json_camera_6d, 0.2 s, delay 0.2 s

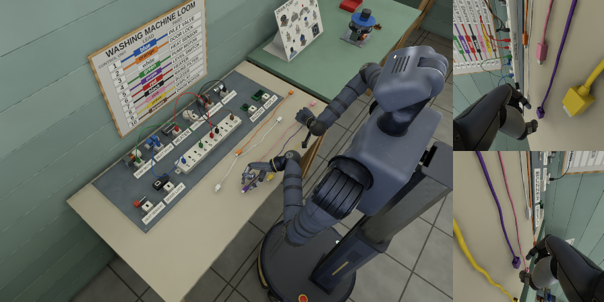R 405 -161 1556, 47 -9 88, -77 -53 36, 13, tips 15 27 124, 15 67 125, 6 44 74, -10 40 66, -21 39 59. L 91 143 1328, -52 85 13, 77 53 -36, 13, tips 15 -27 124, 15 -67 125, 6 -43 74, -10 -40 66, -21 -39 59. Base. Camera 1194, 3 -58 -81
{"right": {"position": [0.405, -0.161, 1.556], "rotation": [-0.432, 0.842, 0.323, -0.768, -0.532, 0.358], "gripper": 0.013, "thumb": [0.015, 0.027, 0.124], "index": [0.015, 0.067, 0.125], "middle": [0.006, 0.044, 0.074], "ring": [-0.010, 0.040, 0.066], "little": [-0.021, 0.039, 0.059]}, "left": {"position": [0.091, 0.143, 1.328], "rotation": [0.374, 0.081, 0.924, 0.771, 0.527, -0.358], "gripper": 0.013, "thumb": [0.015, -0.027, 0.124], "index": [0.015, -0.067, 0.125], "middle": [0.006, -0.043, 0.074], "ring": [-0.010, -0.040, 0.066], "little": [-0.021, -0.039, 0.059]}, "base": [0.000, 0.000, 0.000]}

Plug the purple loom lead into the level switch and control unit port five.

{"right": {"position": [0.404, -0.149, 1.570], "rotation": [-0.422, 0.847, 0.325, -0.774, -0.523, 0.358], "gripper": 0.014, "thumb": [0.015, 0.027, 0.125], "index": [0.014, 0.067, 0.125], "middle": [0.006, 0.044, 0.075], "ring": [-0.010, 0.040, 0.066], "little": [-0.021, 0.039, 0.060]}, "left": {"position": [0.090, 0.155, 1.343], "rotation": [0.373, 0.074, 0.925, 0.771, 0.531, -0.353], "gripper": 0.013, "thumb": [0.015, -0.027, 0.125], "index": [0.016, -0.066, 0.125], "middle": [0.006, -0.043, 0.074], "ring": [-0.010, -0.040, 0.067], "little": [-0.020, -0.039, 0.060]}, "base": [0.000, 0.000, 0.000]}
